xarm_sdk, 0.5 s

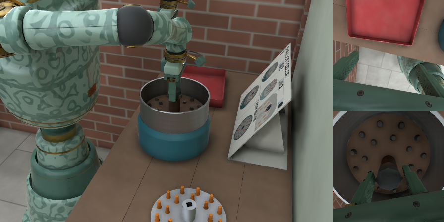R 409 78 192, 0 0 -100, 1 -100 0, 54. L 299 403 245, 0 0 -100, 1 -100 0, 110. Base. Camera 640 -906 803, -21 80 -56, 96 26 2
right.set_servo_cartesian([409.2, 78.4, 192.5, 179.8, -0.2, 0.6])
right.set_gripper_position(419)
left.set_servo_cartesian([299.2, 403.1, 244.8, -179.8, 0.0, 0.5])
left.set_gripper_position(850)
base.move(0.0, 0.0, 0.0)

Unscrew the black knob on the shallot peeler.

right.set_servo_cartesian([409.8, 78.3, 193.3, 180.1, 0.0, -67.0])
left.set_servo_cartesian([299.0, 403.1, 244.8, -179.7, 0.0, 0.5])
base.move(0.1, 0.0, 0.0)
